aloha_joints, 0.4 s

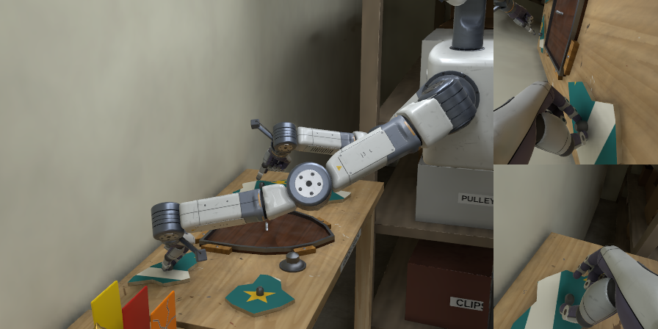R joints 37 11 -39 79 -16 -101 126, 658 -204 61, 51 0 -86, 0 -100 0, 27, tips 15 17 125, 15 76 125, 6 43 74, -10 40 66, -21 39 59. L joints 56 29 -17 24 78 -80 -139, 688 382 26, 51 -9 -85, 18 98 0, 6, tips 15 -30 125, 16 -59 126, 6 -44 70, -10 -40 62, -21 -39 57. Torso joints 774. Camera -47 1657 791, 36 -87 -33, -93 -37 -3
[0.972, 0.502, -0.299, 0.413, 1.366, -1.397, -2.434, 0.06, 0.015, -0.030, 0.125, 0.016, -0.059, 0.126, 0.006, -0.044, 0.070, -0.010, -0.040, 0.062, -0.021, -0.039, 0.057, 0.651, 0.191, -0.681, 1.387, -0.287, -1.755, 2.203, 0.29, 0.015, 0.017, 0.125, 0.015, 0.076, 0.125, 0.006, 0.043, 0.074, -0.010, 0.040, 0.066, -0.021, 0.039, 0.059, 0.774]

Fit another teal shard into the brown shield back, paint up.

[0.889, 0.540, -0.280, 0.625, 1.369, -1.404, -2.283, 0.00, 0.016, -0.037, 0.123, 0.017, -0.051, 0.124, 0.006, -0.044, 0.068, -0.010, -0.041, 0.060, -0.021, -0.040, 0.055, 0.650, 0.193, -0.681, 1.392, -0.288, -1.758, 2.203, 0.28, 0.015, 0.017, 0.125, 0.015, 0.076, 0.126, 0.006, 0.044, 0.074, -0.010, 0.041, 0.066, -0.021, 0.039, 0.059, 0.774]
